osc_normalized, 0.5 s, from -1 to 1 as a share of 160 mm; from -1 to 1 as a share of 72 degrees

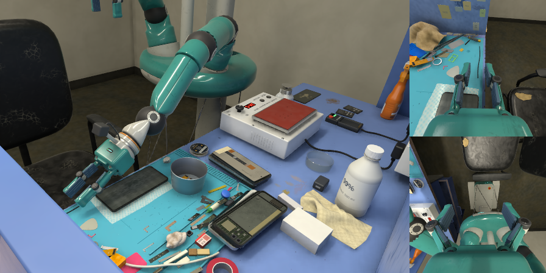R 499 83 1102, 0 0 -100, 0 -100 0, 96. L 824 420 820, 90 4 -43, 4 -100 0, 31. Camera 1037 916 1277, -67 -53 -52, -65 75 8

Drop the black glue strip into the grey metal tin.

[0.000, 0.000, 0.000, 0.000, 0.000, 0.000, -1.00, -0.006, -0.005, -0.063, 0.000, 0.001, 0.007, 0.82]
